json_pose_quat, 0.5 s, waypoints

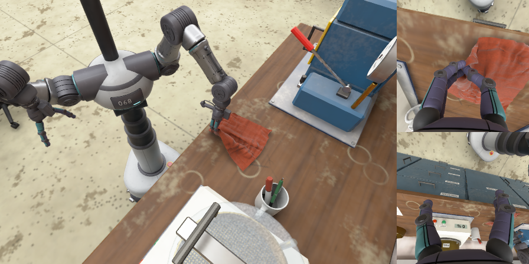R 240 -200 224, 13 13 -98, -71 71 0, 83, tips 0 -50 96, 8 49 97, -8 49 97. L 331 246 74, 10 -15 -98, -53 83 -18, 0, tips 0 5 96, 8 -1 97, -8 -2 98. Camera 709 -8 738, -49 24 -84, 43 90 1
{"right": {"position": [0.240, -0.200, 0.224], "rotation": [0.084, -0.381, 0.920, 0.034], "gripper": 0.083, "thumb": [0.000, -0.050, 0.096], "index": [0.008, 0.049, 0.097], "middle": [-0.008, 0.049, 0.097]}, "left": {"position": [0.331, 0.246, 0.074], "rotation": [0.027, -0.277, 0.957, -0.086], "gripper": 0.000, "thumb": [0.000, 0.005, 0.096], "index": [0.008, -0.001, 0.097], "middle": [-0.008, -0.002, 0.098]}}

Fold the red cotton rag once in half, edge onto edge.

{"left": {"position": [0.284, 0.316, 0.076], "rotation": [0.072, -0.263, 0.927, -0.259], "thumb": [0.000, -0.008, 0.090], "index": [0.008, 0.008, 0.092], "middle": [-0.008, 0.009, 0.092]}}
